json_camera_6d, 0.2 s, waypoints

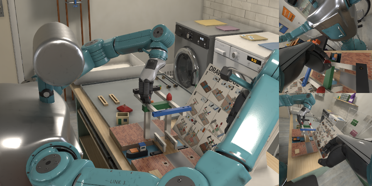R 213 73 804, -35 79 50, 40 -36 84, 32, tips 15 23 124, 21 70 125, 4 70 125. L 27 19 1192, 0 92 39, 38 -36 85, 11, tips 15 -33 124, 21 -59 125, 3 -60 125. Base. Camera 673, 1 -92 -39
{"right": {"position": [0.213, 0.073, 0.804], "rotation": [-0.846, -0.499, 0.187, 0.398, -0.358, 0.845], "gripper": 0.032, "thumb": [0.015, 0.023, 0.124], "index": [0.021, 0.070, 0.125], "middle": [0.004, 0.070, 0.125]}, "left": {"position": [0.027, 0.019, 1.192], "rotation": [-0.924, -0.150, 0.351, 0.382, -0.360, 0.851], "gripper": 0.011, "thumb": [0.015, -0.033, 0.124], "index": [0.021, -0.059, 0.125], "middle": [0.003, -0.060, 0.125]}, "base": [0.000, 0.000, 0.000]}

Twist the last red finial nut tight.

{"right": {"position": [0.213, 0.073, 0.804], "rotation": [-0.848, -0.498, 0.184, 0.395, -0.359, 0.846], "gripper": 0.032, "thumb": [0.015, 0.024, 0.124], "index": [0.021, 0.070, 0.125], "middle": [0.004, 0.070, 0.125]}, "left": {"position": [0.028, 0.019, 1.191], "rotation": [-0.494, -0.347, 0.797, 0.869, -0.188, 0.457], "gripper": 0.000, "thumb": [0.016, -0.047, 0.120], "index": [0.020, -0.051, 0.122], "middle": [0.004, -0.055, 0.123]}, "base": [0.000, 0.001, 0.000]}
